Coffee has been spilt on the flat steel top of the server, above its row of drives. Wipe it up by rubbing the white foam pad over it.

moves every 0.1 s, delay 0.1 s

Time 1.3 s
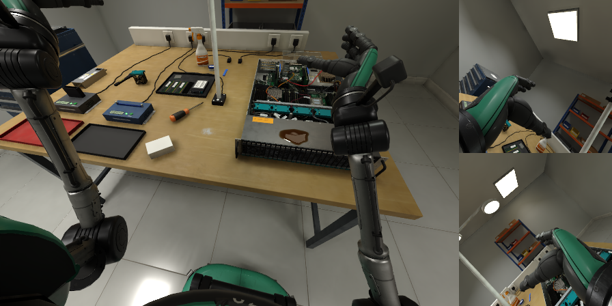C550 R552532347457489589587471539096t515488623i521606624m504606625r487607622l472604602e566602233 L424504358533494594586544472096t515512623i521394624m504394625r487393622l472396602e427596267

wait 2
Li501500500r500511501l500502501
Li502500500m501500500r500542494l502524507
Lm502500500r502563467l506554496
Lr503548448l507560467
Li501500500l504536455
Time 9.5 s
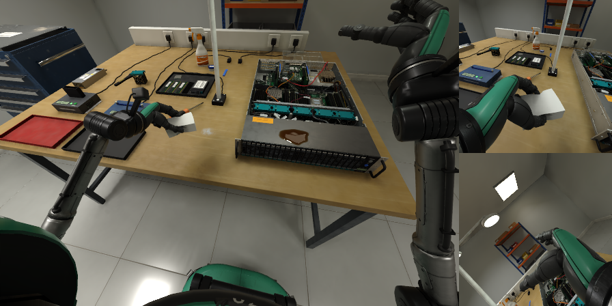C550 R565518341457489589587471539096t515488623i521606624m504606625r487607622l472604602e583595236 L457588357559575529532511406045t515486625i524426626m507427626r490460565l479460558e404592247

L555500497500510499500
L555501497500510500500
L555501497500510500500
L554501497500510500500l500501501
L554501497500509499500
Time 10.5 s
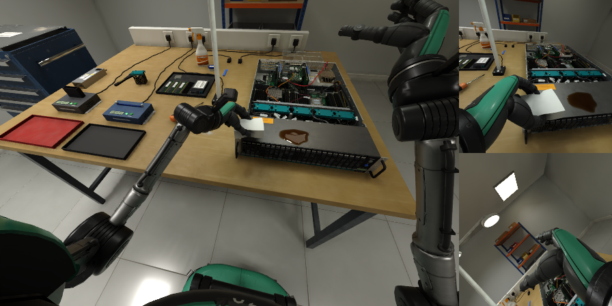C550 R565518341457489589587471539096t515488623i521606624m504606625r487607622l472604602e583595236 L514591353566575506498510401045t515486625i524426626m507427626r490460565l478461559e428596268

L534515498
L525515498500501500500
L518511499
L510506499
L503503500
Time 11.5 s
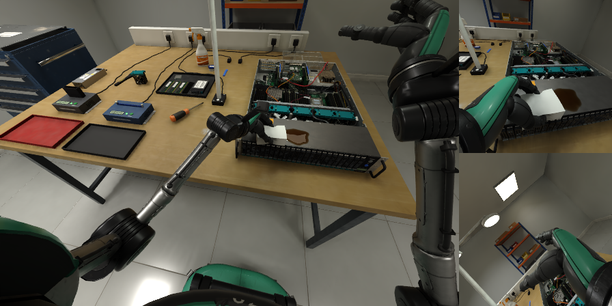C550 R565518341457489589587471539096t515488623i521606624m504606625r487607622l472604602e583595236 L533598351566575503493511401045t515486625i524426626m507427626r490460565l478461559e440597270

L534501494e508490518
L535501492e509488519
L536501492e511487519
L536501492499500499500e515488517
L535501492e522492510
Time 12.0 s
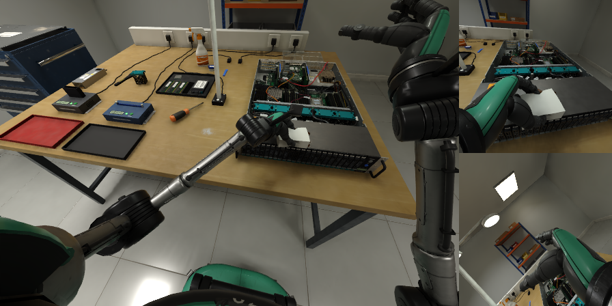C550 R565518341457489589587471539096t515488623i521606624m504606625r487607622l472604602e583595236 L550598348566575504494511401045t515486625i524426626m507427626r490460565l478461559e446591279

L535501493
L535500496
L529501507
L519501518
R500500501 L499501523500500500500
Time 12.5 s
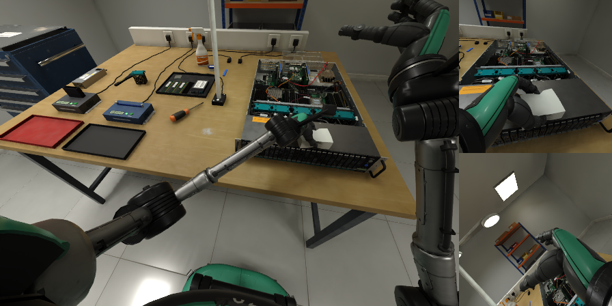C550 R565517341457489589587471539096t515488623i521606624m504606625r487607622l472604602e583595236 L566598349566575504494510401045t515487625i524426626m507427626r490460564l478461559e459587282

L481501521r500500501
L469501516
L464501511e471503502
L464501508e467501504
L464501508e466499504
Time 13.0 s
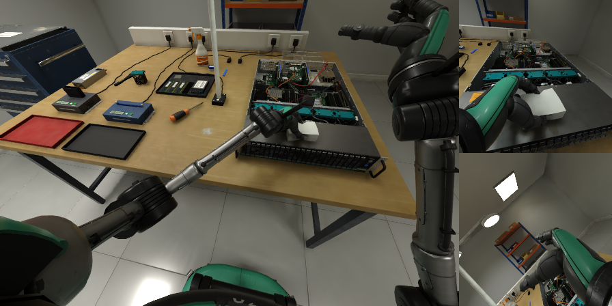C550 R565518341457489589587471539096t515488623i521606624m504606625r487607622l472604602e583595236 L555598357566575504493510401045t515487625i524426626m507427626r490460565l478461559e453586285

L464501508e468499501
L463501508e469499498
L463501507e470499497
L463500507
L465496508
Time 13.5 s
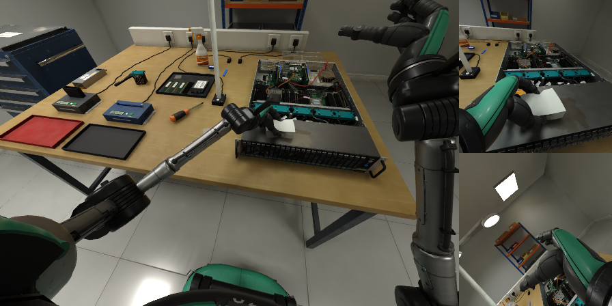C550 R565518341457489589587471539096t515488623i521606624m504606625r487607622l472604602e583595236 L537598360566575504494510401045t515487625i524426626m507427626r490460565l478461559e437585286

L466491508
L467486507
L469482506
L471482505
L475484505
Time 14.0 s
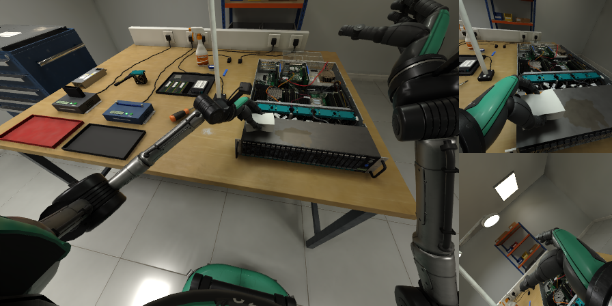C550 R565518341457489589587471539096t515488623i521606624m504606625r487607622l472604602e583595236 L520592364566575503494510401045t515486625i524426626m507427626r490460565l478461559e424583285

L484490503
hold
hold
hold
L484500499501497500500e486497495
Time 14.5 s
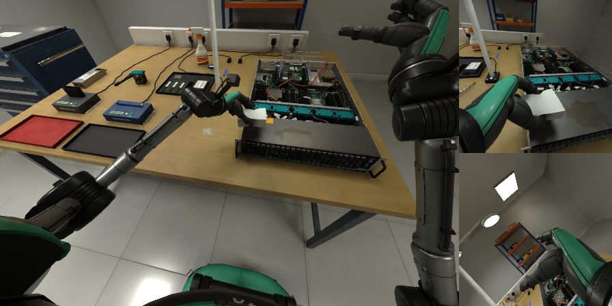C550 R565518341457489589587471539096t515488623i521606624m504606625r487607622l472604602e583595236 L515589365566575503494510401045t515486625i524426626m507427626r490460565l478461559e419580284

L467500497501494500500
L453500496500492500500
L448499495499491500500
L446500495499491500500
L446501495500491501500
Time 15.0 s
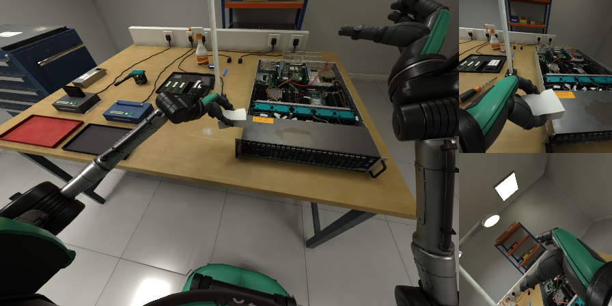C550 R565517341457489589587471539096t515488623i521606624m504606625r487607622l472604602e583595236 L495588364566575512506510401045t515486625i524426626m507427626r490460565l478461559e407578277

L446501496500490501500
L446500496500490500500e465477474
L445500495499490500500
L445500495499490500500
L446501495499490500500
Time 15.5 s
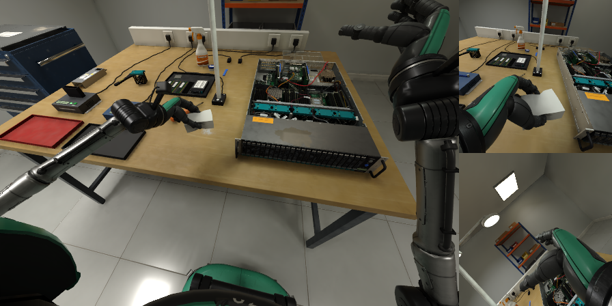C550 R565518341457489589587471539096t515488623i521606624m504606625r487607622l472604602e583595236 L466588361562575523524510403045t515486625i524426626m507427626r490460565l478461559e388568263

L446501496500490500500
L446503496500490501500
L448508496500491501500
L452520496500490501500
L458532496500490500500
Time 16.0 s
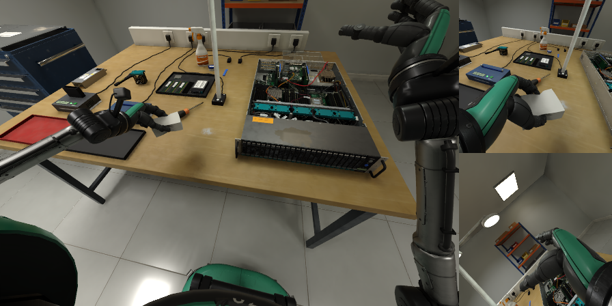C550 R565517341457489589587471539096t515488623i521606624m504606625r487607622l472604602e583595236 L439591360558575533539511409045t515486625i524426626m507427626r490460565l478461559e377554249

L471542497e506519484
L484546499e506516493
L492543499e508517497
L495536499e508517498
L497526499500499500500e507513499
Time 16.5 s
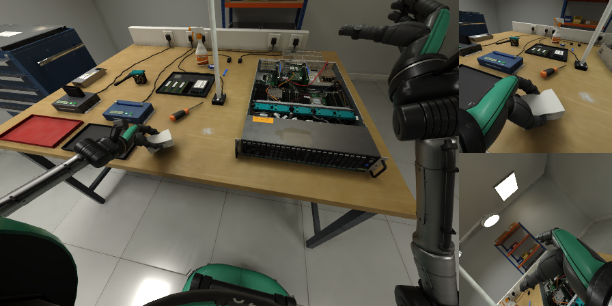C550 R565517341457489589587471539096t515488623i521606624m504606625r487607622l472604602e583595236 L428612359555575537545510411045t515486625i524426626m507427626r490460565l478461559e380564241

L498519499
L499509500
hold
hold
hold
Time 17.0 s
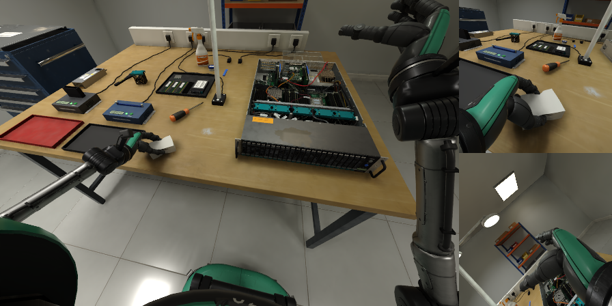C550 R565517341457489589587471539096t515488623i521606624m504606625r487607622l472604602e583595236 L427618359555575537546510412045t515486625i524426626m507427626r490460565l478461559e382568241

Lt500496500i500501500m499501500
Lt500504500i500491501m499491500
Lt500512500i500482500m500481500r500500501
Lt500514499i500481499m500481499
Lt500511499m500487499
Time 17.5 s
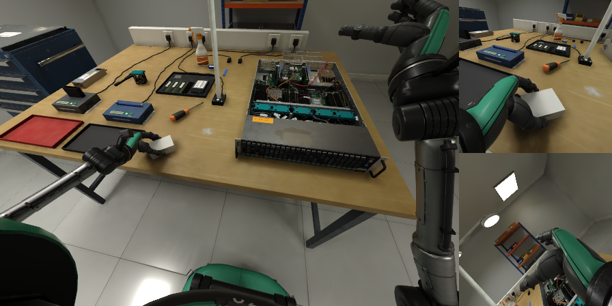C550 R565518341457489589587471539096t515488623i521606624m504606625r487607622l472604602e583595236 L427619359555575537546510412068t515495625i524412626m506413627r490460565l478461559e382568241

Lt500505499
L498494499
L495484496
L492472492
L488461487
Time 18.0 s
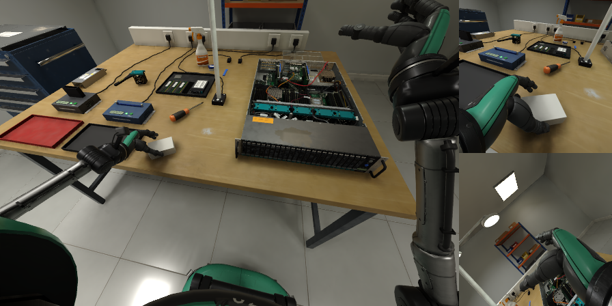C550 R565518341457489589587471539096t515488623i521606624m504606625r487607622l472604602e583595236 L425614358555575537546510412084t515503624i524404625m506404626r490460566l478461559e381566240

L485456482
L483456477500500501500
L483460475
L484467476e504499467
L489477482e506505476
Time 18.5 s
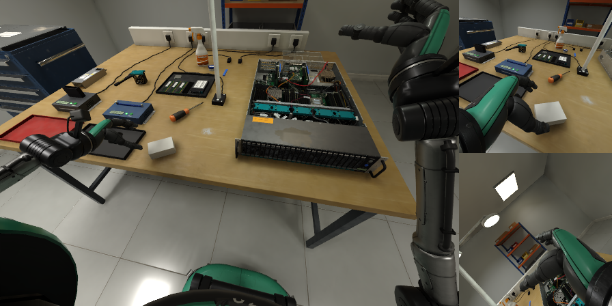C550 R565517341457489589587471539096t515488623i521606624m504606625r487607622l472604602e583595236 L417593347554575538547510412084t515503624i524404625m506404626r490460566l478461559e376555227

L495489491e504504488
Le502503497
hold
hold
L499500500
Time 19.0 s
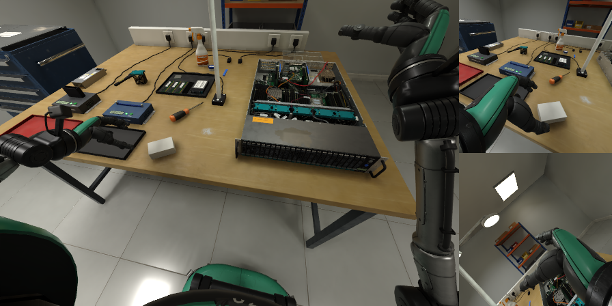C550 R565518341457489589587471539096t515488623i521606624m504606625r487607622l472604602e583595236 L416589344555575537546510412084t515503624i524404625m506404626r490460566l478461559e378557221

hold
hold
hold
hold
hold
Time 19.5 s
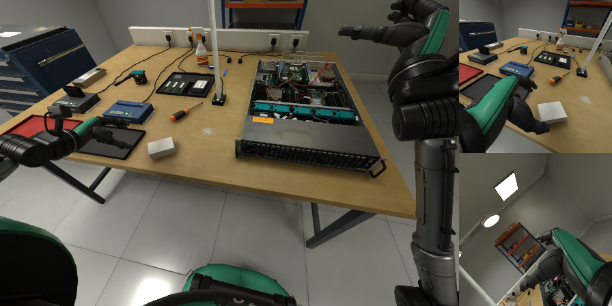C550 R565518341457489589587471539096t515488623i521606624m504606625r487607622l472604602e583595236 L415589344555575537546510412084t515503624i524404625m506404626r490460566l478461559e378557221

hold
hold
hold
hold
hold
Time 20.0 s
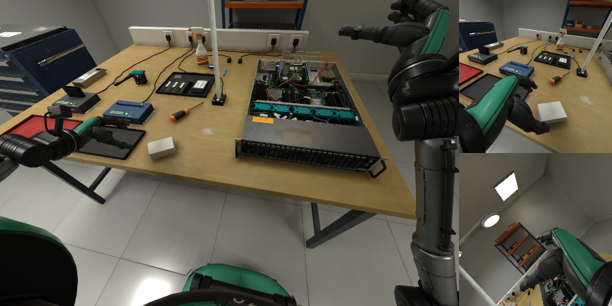C550 R565518341457489589587471539096t515488623i521606624m504606625r487607622l472604602e583595236 L415589344555575537546510412084t515503624i524404625m506404626r490460566l478461559e378557221

hold
